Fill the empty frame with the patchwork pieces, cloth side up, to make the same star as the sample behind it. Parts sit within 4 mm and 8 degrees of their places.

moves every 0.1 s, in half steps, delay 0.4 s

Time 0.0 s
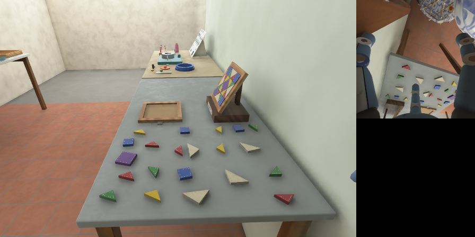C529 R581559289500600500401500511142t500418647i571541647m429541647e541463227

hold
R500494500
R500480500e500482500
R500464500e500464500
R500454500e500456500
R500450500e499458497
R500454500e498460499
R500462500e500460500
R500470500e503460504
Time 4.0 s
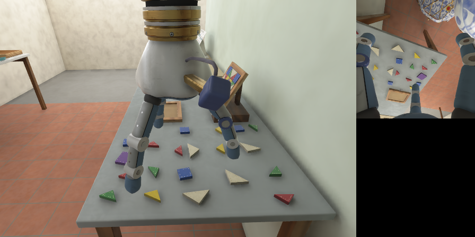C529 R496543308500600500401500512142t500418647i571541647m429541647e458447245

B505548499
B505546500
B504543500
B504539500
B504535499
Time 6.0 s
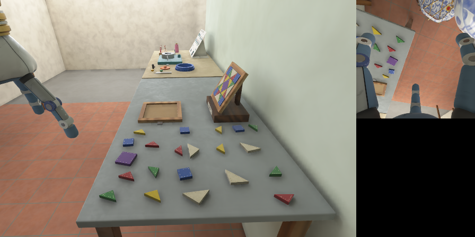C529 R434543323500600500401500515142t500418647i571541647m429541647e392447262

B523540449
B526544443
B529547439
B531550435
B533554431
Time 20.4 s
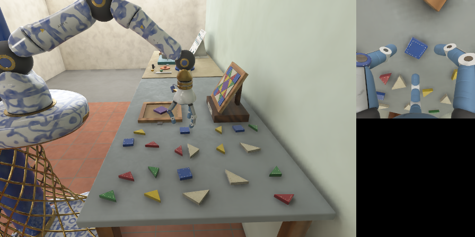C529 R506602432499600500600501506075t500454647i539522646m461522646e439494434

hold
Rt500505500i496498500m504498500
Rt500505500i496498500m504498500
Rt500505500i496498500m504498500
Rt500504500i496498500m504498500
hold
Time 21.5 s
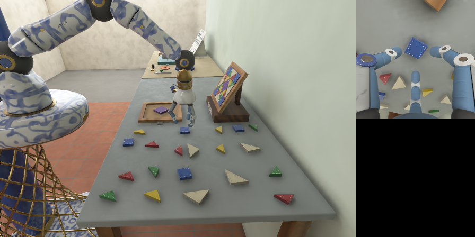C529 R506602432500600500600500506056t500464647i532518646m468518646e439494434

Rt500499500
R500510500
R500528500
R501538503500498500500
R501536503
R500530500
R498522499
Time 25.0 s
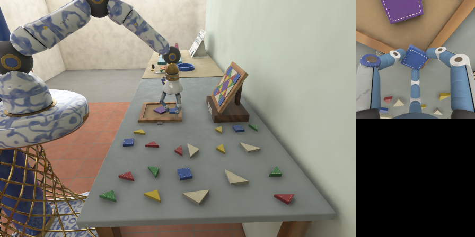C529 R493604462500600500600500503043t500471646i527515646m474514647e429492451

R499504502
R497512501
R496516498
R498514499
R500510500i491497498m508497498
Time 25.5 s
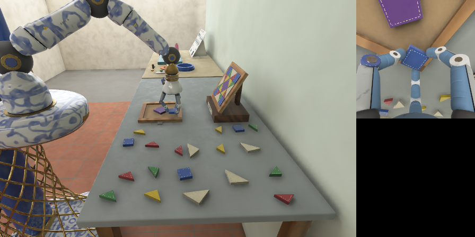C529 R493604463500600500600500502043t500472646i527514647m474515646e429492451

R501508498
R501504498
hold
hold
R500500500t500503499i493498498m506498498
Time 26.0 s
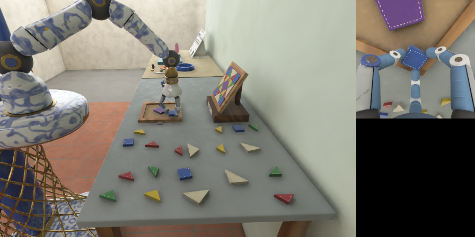C529 R492608463500600500600500502043t500472646i527514647m474515646e430494452

Rt500501499i498499499m502499499
Rt500499500i501500500m499500500
Rt500499500i501500500m499501500
Rt500498500i501501500m499501500
Rt500497500i502501500m498501500
Rt500495500i504503500m496502500
Ri503502500m497502500
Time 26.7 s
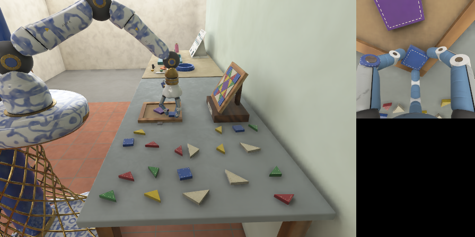C529 R493608463500600500600500502046t500471646i528515647m473515647e430495452

Rt500497500i501501500
hold
R500498500
R500490500
R498482499500504500500
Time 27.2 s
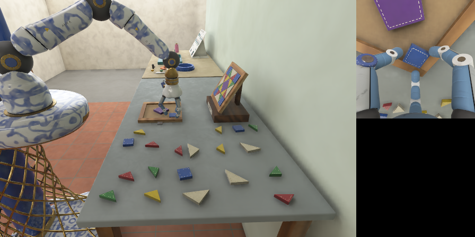C529 R493608463500600500600500502055t500465646i531518647m469518647e430495452

R493476492500512500500
R484472483500522500500
R476476472500530500500
R469482461500536500500
R461490454499538502500
R458496451499536502500
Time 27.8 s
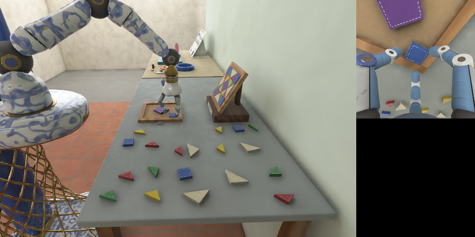C529 R492605462500600500600500498055t500465646i531518647m469518647e429492451

R456498450500536500500
R456500447500538500500
R456500447499538502500
R456500447499536502500
R456500447500536500500
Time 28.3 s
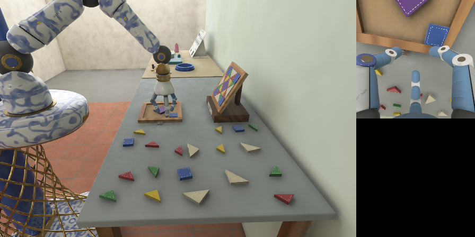C529 R483601451500600500594500466055t500465646i531518647m469518647e424483449

R456500447500538500500
R456498450499538502500
R456500450499536502500
R457500448499536502500
R455500449499536502500
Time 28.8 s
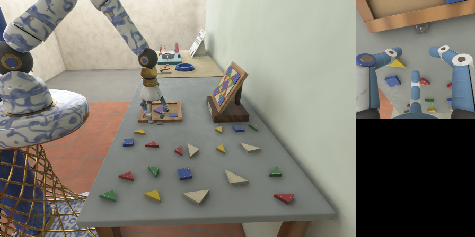C529 R471601437501600501576500435055t500465646i531518647m469518647e420475444

R456500450500536500500e494486486
R456500450500538500500e495488484
R463500455499538502500
R470500464499536502500
R479504475500526500500
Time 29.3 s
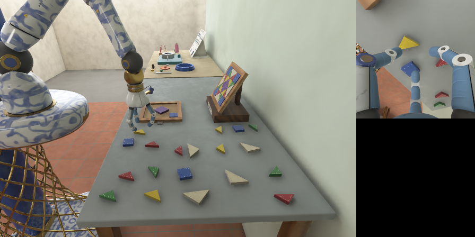C529 R459601423500600500549500413055t500465646i531518647m469518647e417470439

R487508486500518500500
hold
R501502498
hold
R500500500
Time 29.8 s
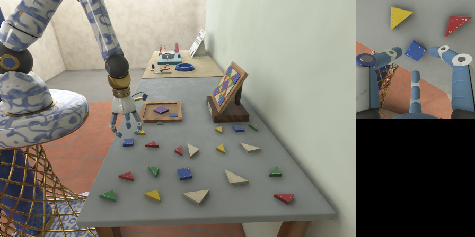C529 R450602412500600500518500402055t500465646i531518647m469518647e417468434

R499502502
R498518499500502500500
R496536498500506500500
R498540499
R500532500
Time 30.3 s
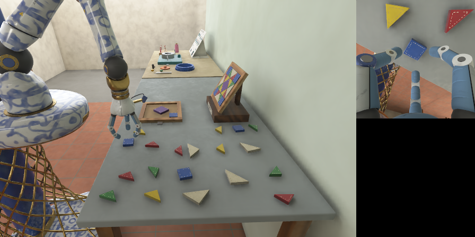C529 R449602411500600500514500401055t500465646i531518647m469518647e418468434

R500524500
R500516500
R500508500
hold
hold
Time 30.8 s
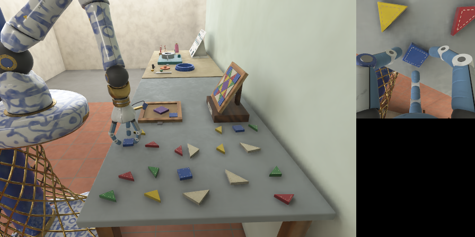C529 R449610411500600500511500401055t500465646i531518647m469518647e424473431

hold
Rt500505500i494497500m505497500
Rt500511500i490494500m510494500
Rt500503500i495498499m504498499
Rt500504498i493496497m507496497
Ri493497496m507497497
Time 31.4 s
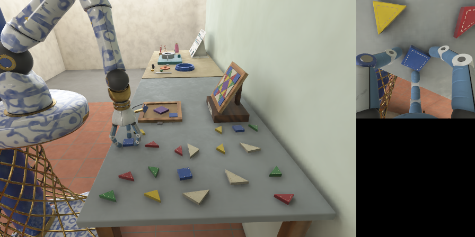C529 R449613411500600500511500401055t500465646i531517647m469518647e426474430

Rt500506498i491496497m509496497
R500496500t500505499m509496498
R500490500
R501482507i491496498
R505472521500502500500
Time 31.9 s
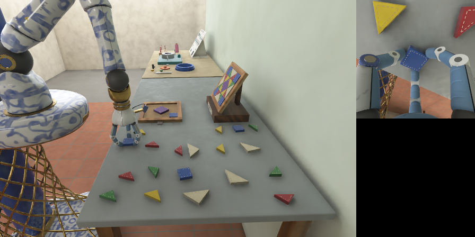C529 R449613411500600500511500401043t500471645i526514646m473514646e426474430

R510466541
R516464560500504500500
R520466574
R523474585500504500500
R524486592500504500500
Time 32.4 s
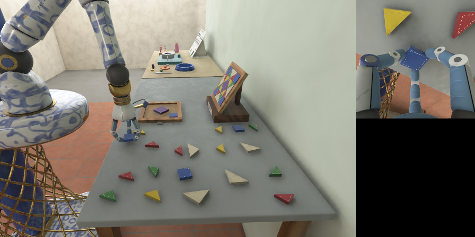C529 R450608414500600500511500401043t500472646i526514647m473514647e422472433

R523494594500504500500
R524498592500504500500
R524502592500504500500
R521506584501504498500e485530549
R519510571501504498500
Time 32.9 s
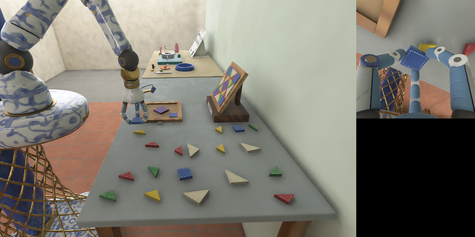C529 R455601436500600500507500400043t500472646i526514647m473514647e411471449

R513512552502504501500
R507512533
R504510518i491497497m510497497
R502504505501500498500
hold
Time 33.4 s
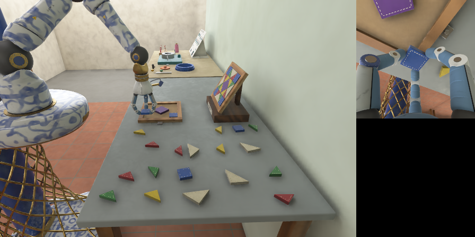C529 R461603459500600499503499400043t500472646i526514647m473514647e407479463

hold
hold
R501508503
R500518504
R501518503
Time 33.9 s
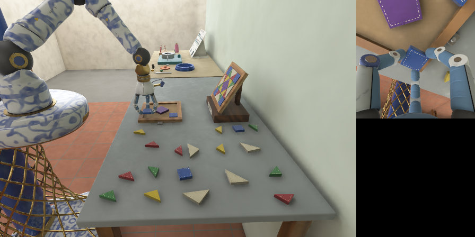C529 R461604462500600500502500400043t500472646i526514647m474515647e407481466

R500512500
R498508499
R498504499498500499500
hold
R500500500
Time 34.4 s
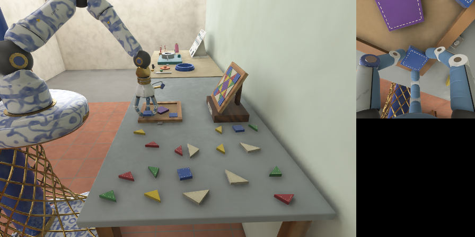C529 R461608463500600500502500400043t500472646i526514647m474515647e408483466

hold
hold
Rt500503500i492498498m507497498
Rt500501500i497499500m502499500
Rt500499500i501500500m499500500
Ri501501500m499501500
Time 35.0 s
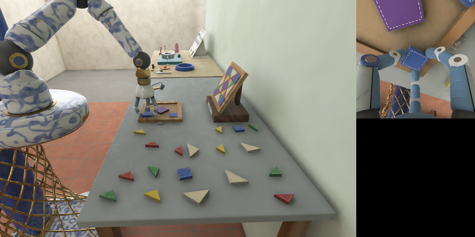C529 R461609463500600499502499400043t500472646i526514647m474515647e408484467

Rt500498500i502501500m499501500
Rt500497500m498502500
Rt500496500i503502500m497502500
hold
Rt500497500i502502499
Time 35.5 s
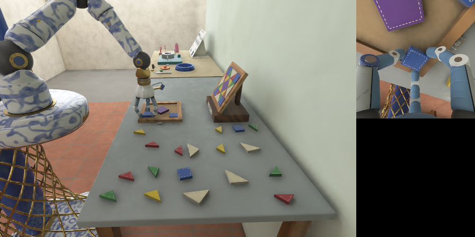C529 R461609463500600499502499400046t500470646i528515647m472515647e408484467

hold
hold
R501492498500498500500
R502482496500496500500
R505474487500488500500
R510472473500478500500
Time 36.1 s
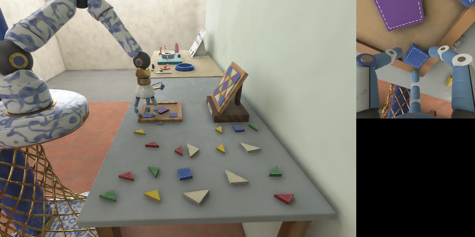C529 R461609463500600499502499400055t500465646i531517647m469517647e408484467

R519476456500468500500
R526482442500464500500
R530490430499462502500
R533496425499462502500
R534498423500462500500
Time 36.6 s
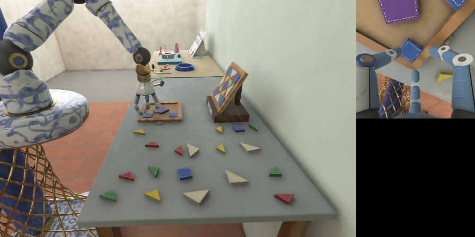C529 R463603458501600499515499401055t500465646i531517646m469517647e408480464

R536498419500462500500
R533500420500462500500e537504452
R533500420500462500500e534506452
R535500421500462500500
R533500420500462500500
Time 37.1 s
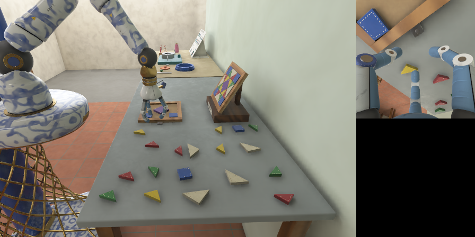C529 R472601439500600500550500413055t500465646i531517646m469517647e418477451

R532500422500462500500
R534500423498462499500
R535500421498462499500
R533498420500464500500
R532498422500464500500
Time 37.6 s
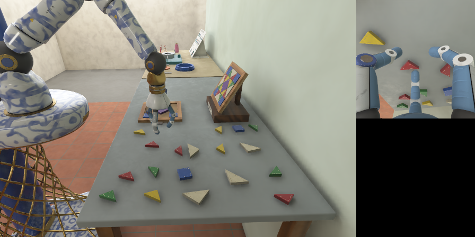C529 R482601417500600500578500437055t500465646i531517646m469517647e428479436

R535500421500462500500
R535500421500462500500
R533500420501462498500
R532500422501462498500
R534500423498462499500
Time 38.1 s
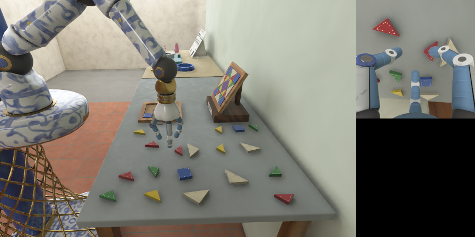C529 R491601395500600500595500468055t500465646i531517646m469517647e435483420

R529500432498462499500
R524500447500464500500
R514504465500472500500
R509508480499482497500e507516490
R505506491499492497500e503508499
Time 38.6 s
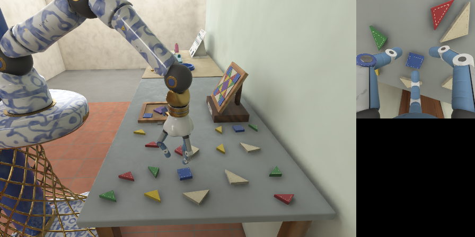C529 R501601374499600500600501505055t500465646i531517646m469517647e440491404

R501500498
R500498500500500500500
hold
R500500500
R500502500
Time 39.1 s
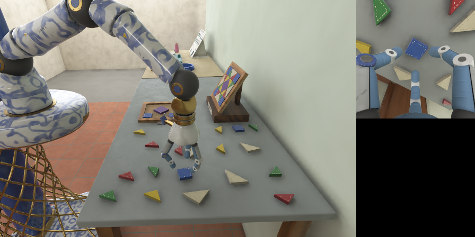C529 R504602367500600500597500524055t500465646i531517646m469517647e442497397

R502518501500502500500
R503536504
R501540503
R500534500
R500524500
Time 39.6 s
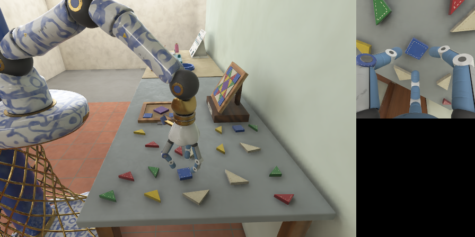C529 R504603367500600500597500524055t500465646i531517646m469517647e442497397

R500516500
R500508500
hold
hold
hold
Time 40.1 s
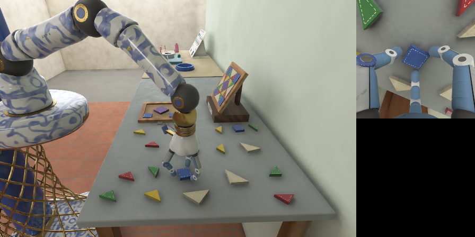C529 R505612367500600500597500523055t500465646i531517646m469517647e444502396

Rt500505500i495498500m506497499
Rt500510500i490495500m511495499
Rt500502500i497499500m504498499
Rt500503499i494497498m507497498
Ri494497497m507497497
Rt500505499i492496498m509496498
R500496500
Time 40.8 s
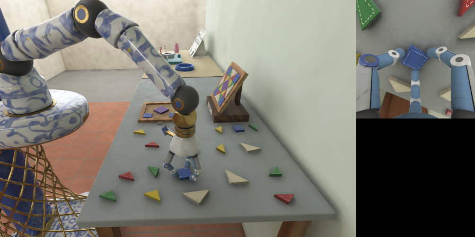C529 R505612367500600500597500523044t500471646i527515647m473515647e445503396

R500490500i492497498
R495482509500494500500
R491472525500486500500
R485464546500480500500
R476462567500474500500m508497497
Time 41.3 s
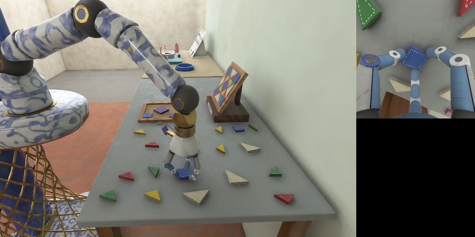C529 R505612367500600500597500523043t500471646i527514647m474514647e444503396

R471468584500472500500
R467476596499470502500
R465486604501470503500
R465494604501472503500
R465498604501472503500
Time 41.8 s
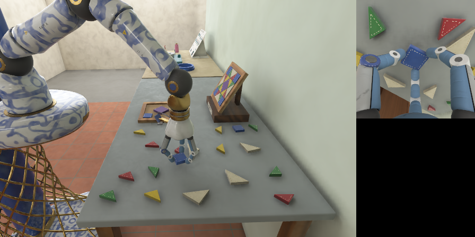C529 R500604379501600500592499540043t500471646i527514647m474514647e441493401

R465500604500470500500e481476553
R465500604500470500500e480480555
R465498604502472501500
R465500604502472501500
R465498604500472500500
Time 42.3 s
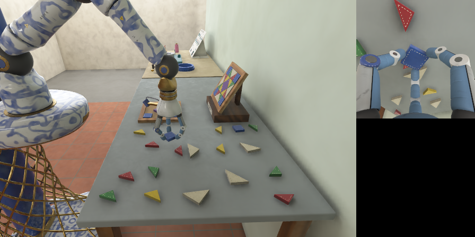C529 R491601407500600500577500564043t500471646i527514647m474514646e434481415

R465500604499470502500
R464500606501470503500
R464500603502472501500i491498498
R464498603502472501500
R465498604502470501500
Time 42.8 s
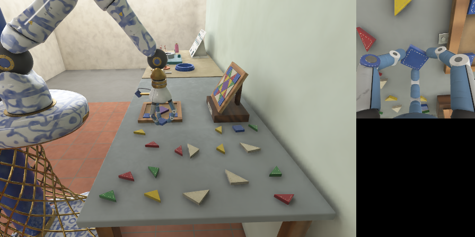C529 R481601436501600500556500583043t500471646i527514647m474514646e428477429

R465500604500470500500
R465500604500472500500e477510556
R465500604500472500500
R468506594502472501500
R473512581503470499500
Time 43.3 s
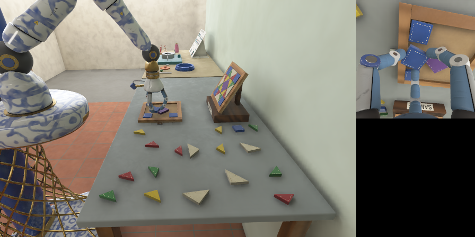C529 R470601465500600500531500595043t500471646i527515647m474514646e423476441

R480514559501474498500
R487512538500482500500
R492508519502490501500
hold
hold
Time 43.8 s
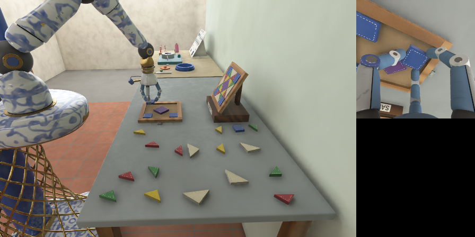C529 R462603490500600500504500600043t500471646i527515647m474514646e418481454

hold
R503506499500498500500i491497497m509498497
R504514497
R502516496500498500500
R499514497
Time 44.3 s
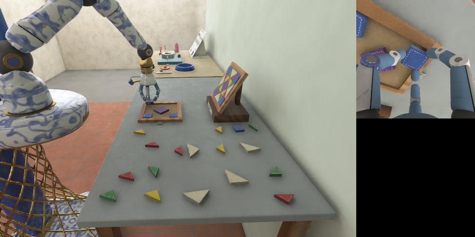C529 R460604494500600501497499600043t500471646i527515647m474514646e418483456

R498508499
R500506500
hold
R500500500
hold
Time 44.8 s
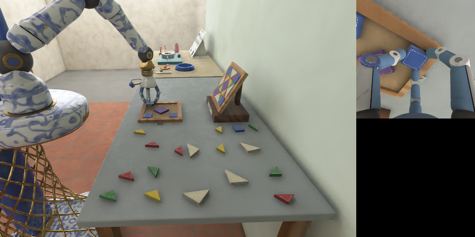C529 R460608493500600500496500600043t500472646i526515647m474514646e419485457

hold
Rt500502499i496499499m505499499
Rt500501500i499500500m501500500
Rt500499500i501500500m499500500
Rt500498500i501501500m499501500
Rt500497500i502501500m498501500
Rt500497500i502502500m498502500
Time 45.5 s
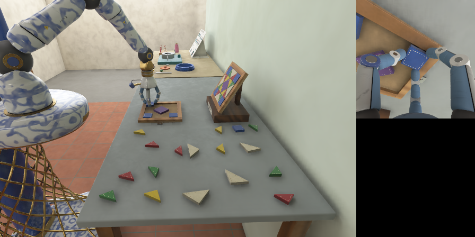C529 R460608494500600500496500600044t500472646i527515647m474515647e420485457

Rt500496500i503502500m497502500
Rt500496500
hold
hold
R500494500
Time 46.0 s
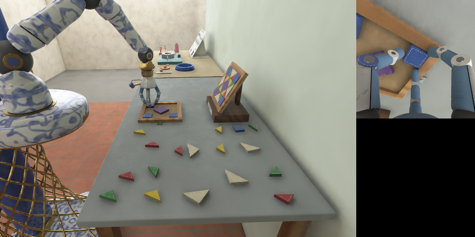C529 R460608494500600500496500600050t500468646i530517647m471516647e420485457

R500486500i499500500
R505478491
R512474477
R523476460500498500500
R534480444
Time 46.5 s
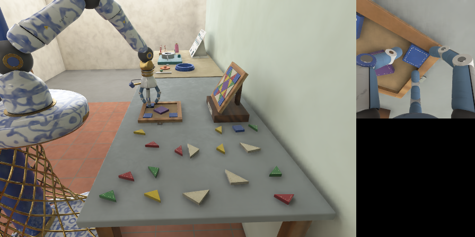C529 R461607494500600500496500600055t500465646i531518647m469517647e419485457

R543486428500498500500
R547494419500498500500
R550498413498498499500
R551500412498496499500
R551500412
